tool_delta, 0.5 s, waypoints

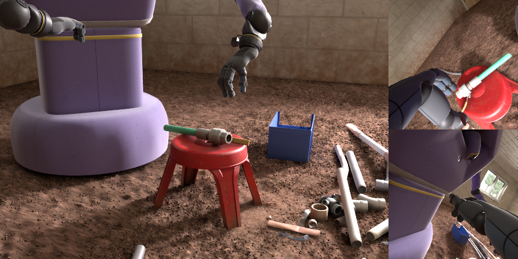R -334 116 1141, 13 82 56, 59 -52 62, 0, tips 59 81 68, 26 79 102, 7 79 102. L 113 232 1136, 7 100 -6, 66 0 75, 48, tips 17 -8 105, 26 -72 107, 7 -72 107. Camera 556, 0 29 96, 100 0 0

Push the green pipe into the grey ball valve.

R500500500t499500500i500500500m500500500 L499502500500500500499t500500500i500500500m500499500
